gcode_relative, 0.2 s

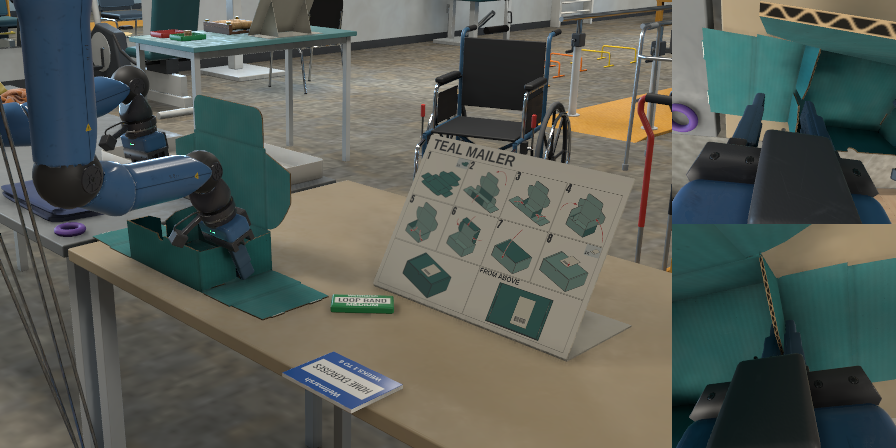R 443 -120 22, 39 0 -92, 0 -100 0, 6. L 433 161 118, 15 -7 -99, 0 -100 7, 48. Base. Camera -512 -1417 639, 64 70 -31, 74 -68 0

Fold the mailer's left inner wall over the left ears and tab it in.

T1 G91 G1 X1.0 Y-0.3 Z1.4 A1.6 B0.1 C0.1 S0.0
T2 G91 G1 X-9.2 Y39.5 Z2.0 A-5.6 B4.2 C-0.6 S48.1
